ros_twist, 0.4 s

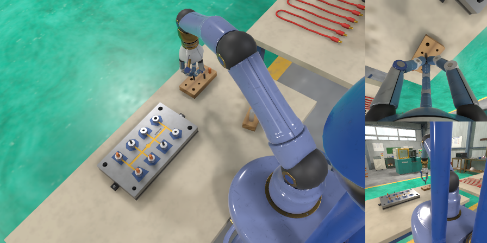R 594 -194 971, 0 0 -100, 100 3 0, 2, tips 0 -9 146, 8 5 146, -7 4 146. Base. Camera -5 428 1965, 41 -36 -84, -76 -64 -10

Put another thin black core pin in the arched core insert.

twist: {linear: {x: 0.018, y: 0.278, z: 0.002}, angular: {x: 0.01, y: 0.00, z: 0.24}}
gripper: {position: 0.000}
thumb: {thumb_x: 0.000, thumb_y: 0.000, thumb_z: 0.000}
index: {index_x: 0.000, index_y: 0.000, index_z: 0.000}
middle: {middle_x: 0.000, middle_y: 0.000, middle_z: 0.000}
cmd_vel: {linear: {x: 0.000, y: 0.000}, angular: {z: 0.000}}
